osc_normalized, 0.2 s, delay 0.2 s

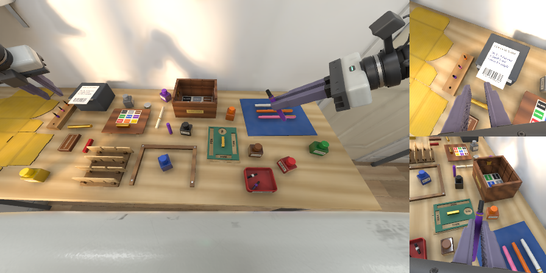R 441 -208 182, 30 64 -71, 90 -43 0, 12. L 518 516 155, 39 29 -87, 55 -83 -3, 26. Base. Head 0 56. Camera 141 0 454, 56 0 -83, 0 -100 0

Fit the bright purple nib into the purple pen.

[0.000, 0.000, 0.000, 0.000, 0.000, 0.000, 1.00, 0.044, 0.240, -0.090, 0.025, -0.053, 0.065, 0.60, 0.000, 0.000, 0.000, 0.000, 0.000]
